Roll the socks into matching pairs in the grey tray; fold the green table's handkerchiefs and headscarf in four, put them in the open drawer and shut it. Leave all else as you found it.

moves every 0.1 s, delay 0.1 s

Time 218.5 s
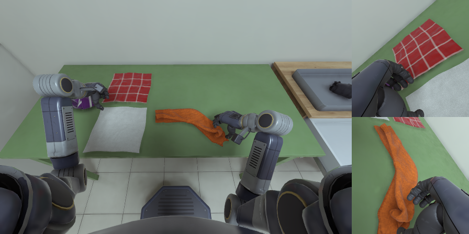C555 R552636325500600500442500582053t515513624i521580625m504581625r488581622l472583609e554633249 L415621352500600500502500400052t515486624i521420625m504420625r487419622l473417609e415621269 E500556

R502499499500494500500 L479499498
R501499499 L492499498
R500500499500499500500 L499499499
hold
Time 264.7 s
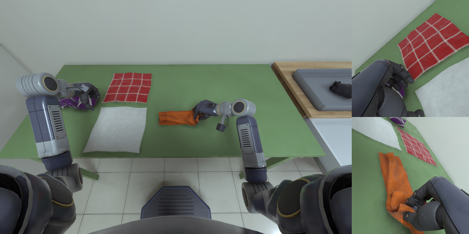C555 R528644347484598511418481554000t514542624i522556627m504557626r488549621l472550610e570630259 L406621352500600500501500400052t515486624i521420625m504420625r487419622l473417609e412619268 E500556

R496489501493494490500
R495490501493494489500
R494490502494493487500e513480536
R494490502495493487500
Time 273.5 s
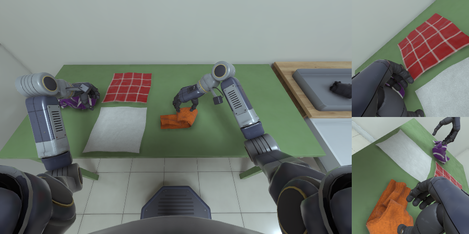C555 R512629349492600501400492497050t515515624i521580625m504580625r487580622l473581609e575614292 L407620351500600500501500400052t515486624i521420625m504420625r487419622l473417609e412619268 E500556

R516505500500511510500l500503500
R513506500501511511500
R510507499501510510500
R506509499501507507500l500501500
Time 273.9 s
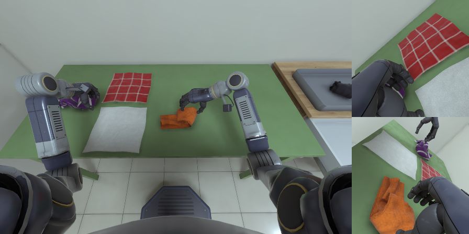C555 R518631349477597504404476513062t515508624i521585625m504585625r487586622l473588610e576621281 L406620351500600500501500400052t515486624i521420625m504420625r487419622l473417609e412619268 E500556

R502511499501504504500l500500499
R501514499500503503500
R500516499500503502500
R500517499501503501500l499500500
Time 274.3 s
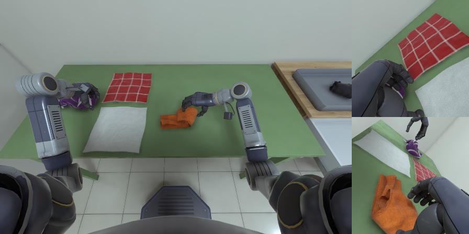C555 R520636349469595507407468521062t515508624i521585625m504585625r487586622l473586610e574625274 L406620351500600500501500400052t515486624i521420625m504420625r487419622l473417609e412619268 E500556

R500517498501502501500l499500500
R500516498500502502500
R500514499l500501500
R500508500l499506498
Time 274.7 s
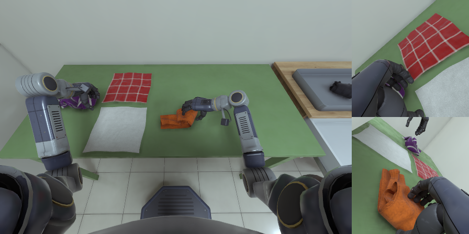C555 R519644349467594508409466524062t515508624i521585625m504585625r487586622l473583611e571627270 L406620351500600500501500400052t515486624i521420625m504420625r487419622l473417609e412619268 E500556

Rl499506498
hold
Rl500500499
hold
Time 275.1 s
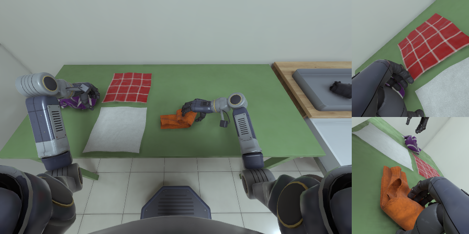C555 R519646349467594508409466525062t515508624i521585625m504585625r487586622l473585610e571628269 L406620351500600500501500400052t515486624i521420625m504420625r487419622l473417609e412619268 E500556

hold
R500499499t500503500i500498500m500498500r500498500l499507498
R499499499t500506500i500495500m500495500r500495500l499504498
R499500499i500495500l499504498
R499501500t500505500i500495500m500495500r500495500l499502499
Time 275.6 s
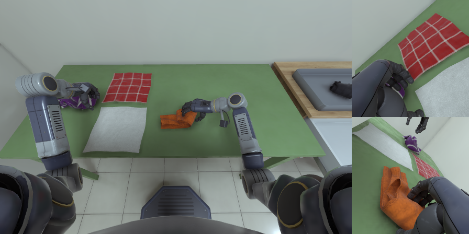C555 R519646349467594508409466525058t515511624i521583625m504583625r487584622l474584611e571628269 L406620351500600500501500400052t515486624i521420625m504420625r487419622l473417609e412619268 E500556

R498501500t500504500i500495500m500495500r500495500l499503498
Rt500504500i500495500m500495500r500495500l499503498
R499500499t500504500i500495500m500495500r500495500l499508498
R499501500t500504500i500495500m500495500r500495500
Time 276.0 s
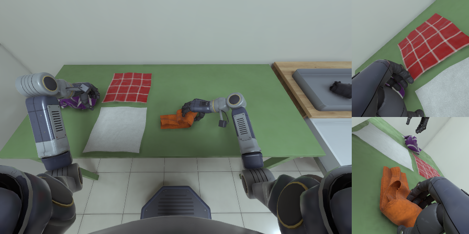C555 R518647350467594508409466525046t515516624i521577625m504577625r487577622l474582611e571628269 L407620351500600500501500400052t515486624i521420625m504420625r487419622l473417609e412619268 E500556

R499501500i500495500m500495500r500495500
R499501499t500504500i500495500m500495500r500495500
R499501499i500495500m500495500r500495500
R499501500t500504500i500495500m500495500r500495500
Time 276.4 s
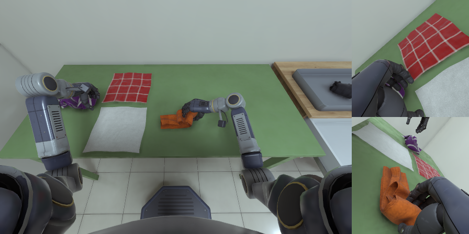C555 R517647350467594508409466525037t515520624i521572625m504571625r487571622l473590609e571628269 L407620351500600500501500400052t515486624i521420625m504420625r487419622l473417609e412619268 E500556

R499501500i500494500m500495500r500495500
R499501499t500503500i500494500m500495500r500495500
R499501499t500504500i500494500m500495500r500495500
R498501499i500494500m500494500r500495500
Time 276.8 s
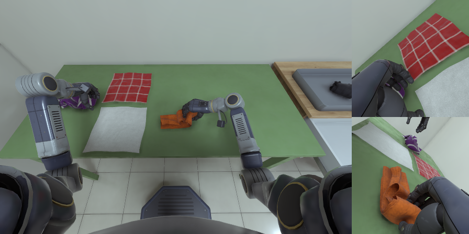C555 R517647350467594508409466525028t515523624i521566626m504566626r488565622l473590609e570628270 L407620351500600500501500400052t515486624i521420625m504420625r487419622l473417609e412619268 E500556

R498501500t500504500i500493500m500494500r500495500
Rt500504500i500493499m500494499r500495500
R499502500t500505500i500492499m500493499r500495500
Rt500505500i500492499m500493499r500494500
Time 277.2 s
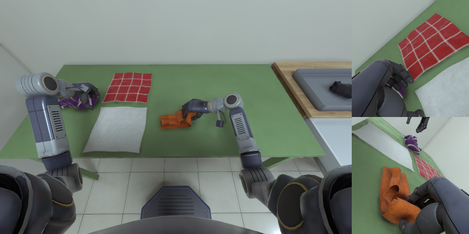C555 R516648350467594509409466525020t515526625i521560626m504561626r488559622l472590609e570627270 L407620352500600500501500400052t515486624i521420625m504420625r487419622l473417609e412619268 E500556

Rt500506499m500493499r500494500
R500502499t500503499i499496499m501498499r500494500
Rt501516496i499490496m501494497
Rt502528490i498484493m501491495l500499500
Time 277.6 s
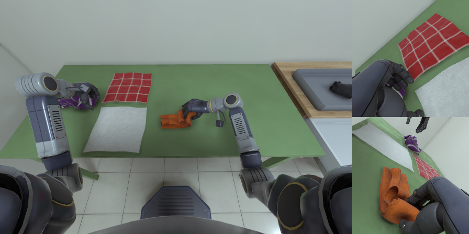C555 R516647350467594509409466524016t515526625i521557627m503558626r488552622l472590609e570627270 L407620352500600500501500400052t515486624i521420625m504420625r487419622l473417609e412619268 E500556

Rt504536485i498479491m501489495r500498499
Rt504532486l500499500
Ri498480491l500498501
Rm500490496l500497501
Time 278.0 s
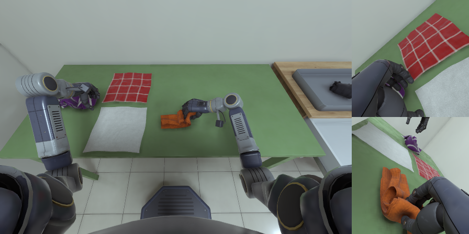C555 R516647351467594509409465525007t515533623i525554626m505556625r487551622l472589609e570627270 L407620352500600500501500400052t515486624i521420625m504420625r487419622l473417609e412619268 E500556

Rm500489496r500497500l500498500
Rt504530487i497480491m500489495l501500500
Rl501500500
Ri498479491m500488495
Rt505531486l501500500
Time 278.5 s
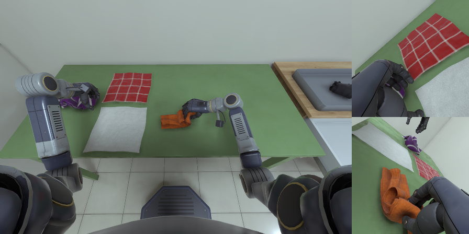C555 R515647350467594509409465524007t513534623i520555626m504556626r487550623l472587610e570627270 L407620352500600500501500400052t515486624i521420625m504420625r487419622l473417609e412619268 E500556

Rm501488495r501497499
R500499500499500496500i498478491
R498495500498499491500t505532486
R496492500498498489500i498478490m501488494l500501500
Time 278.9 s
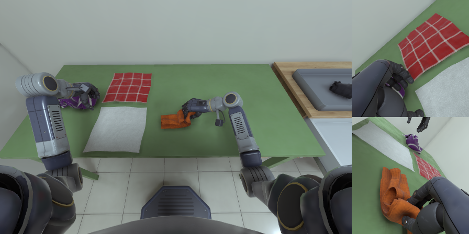C555 R515647350470595508408469524007t513533623i521554626m503555626r487549623l473588610e570627271 L407620352500600500501500400052t515486624i521420625m504420625r487419622l473417609e412619268 E500556

R496489500497497488500i499478490
R495488500497497487500t506533485
R494489500497497485500
R492490499497496484500m502489495
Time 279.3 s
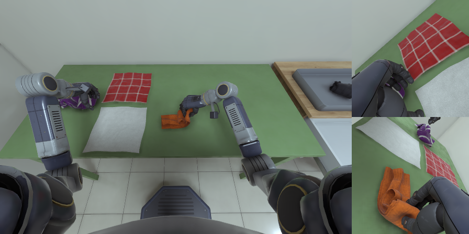C555 R514642350489599503403489521006t514533624i521553626m502554625r488548622l473588609e572623279 L406620351500600500501500400052t515486624i521420625m504420625r487419622l473417609e412619268 E500556

R491490498497496484500t505534485e500480530
R490491498497496484500e497478530
R489492498498496483500m502489495
R487493498498495482500i497478490
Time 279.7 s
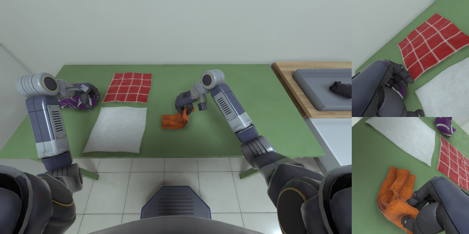C555 R510639350515599498402515515005t514533624i521553626m503553626r488548622l473588609e572615292 L406621351500600500501500400052t515486624i521420625m504420625r487419622l473417609e412619268 E500556

R487494497498495482500
R486496496498495482500t505535484
R486498496498495482500m502489495
R485500496498495483500
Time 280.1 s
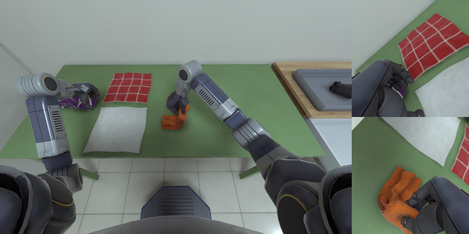C555 R505637349542591498409542507005t515532624i523552626m503553626r488548622l473588609e564605304 L407621351500600500501500400052t515486624i521420625m504420625r487419622l473417609e412619268 E500556

R484503495499495483500
R484505495500495483500
R484507495500495484500
R486508495500496485500
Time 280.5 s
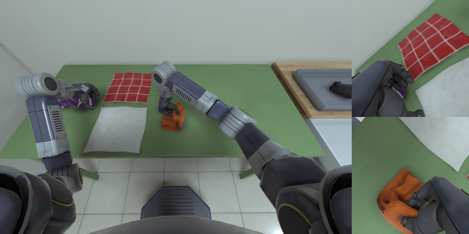C555 R499638347565576501424565500005t515532624i523552626m505553626r488547622l473588609e551597310 L407621351500600500501500400052t515486624i521420625m504420625r487419622l473417609e412619268 E500556

R487508496500496487500
R489509497501496489500
R491509497501497491500
R493510497500498493500
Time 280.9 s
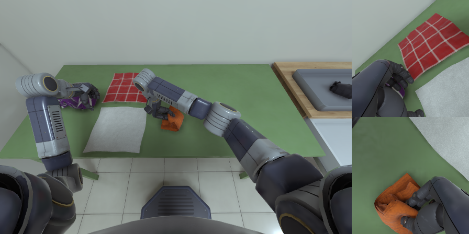C555 R494642346578562505438578496005t515533624i523552626m505553626r488547622l473588610e538592311 L407621351500600500501500400052t515486624i521420625m504420625r487419622l473417609e412619268 E500556

R495509498500498494500
R497505498501499496500m500489494
hold
hold
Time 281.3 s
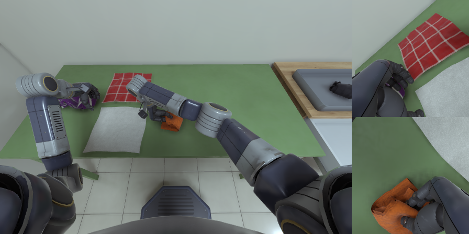C555 R491644346583556507445583495004t515533624i523551626m504552626r488547622l473588610e530591309 L407621351500600500501500400052t515486624i521420625m504420625r487419622l473417609e413619268 E500556

hold
hold
hold
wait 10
R500497499500500502500t504531487i497483493m501492496r499502500
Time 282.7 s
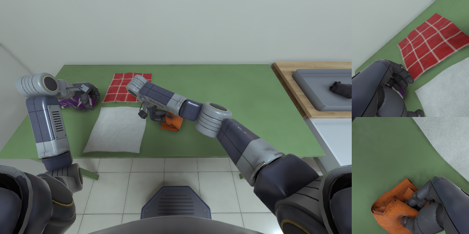C555 R491644346583556507444583495004t515533624i523551626m504552626r488547622l473588610e530591309 L407621351500600500501500400052t515486624i521420625m504420625r487419622l473417609e412619268 E500556

R499494499500500504500t502514495i498501499m500505499r499510501l500498500
R499493499500500504500t501493500i500517500m500514500r498525501l501490501
R499494499500500504500t501485500i503523500m500518500r499524500l501490500
R499494499499500504500t501481500i502521498m500515499r500518499l500495499
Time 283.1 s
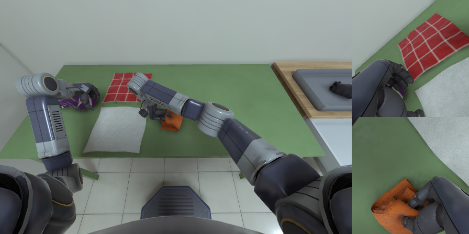C555 R491643346580560507441580495010t514533624i520557627m504559625r487557623l472584611e532591310 L407621351500600500501500400052t515486624i521420625m504420625r487419622l473417609e412619268 E500556

R499494499499500504500t500487500i501513498m500512500
R499495499500500504500t500496500i500504499m500506500r501504499l500501499
R499496498500500504500
R500496498500500504500
